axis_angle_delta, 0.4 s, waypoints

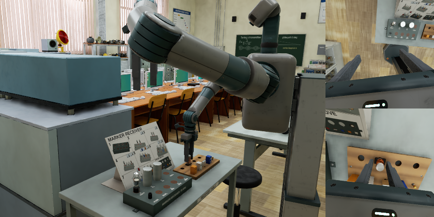R 457 -318 58, 0 0 -100, -24 -97 0, 42. L 455 299 579, 0 0 -100, 0 -100 0, 128. Base. Camera 28 1200 709, 36 -91 -21, -93 -37 2

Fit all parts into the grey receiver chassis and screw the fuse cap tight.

right position: 0.0 0.0 -0.8; rotation: -0.39 -0.13 0.91 0.5
left position: -0.1 0.0 0.0; rotation: -0.43 -0.89 -0.17 0.1
base: 0.0 0.0 0.0
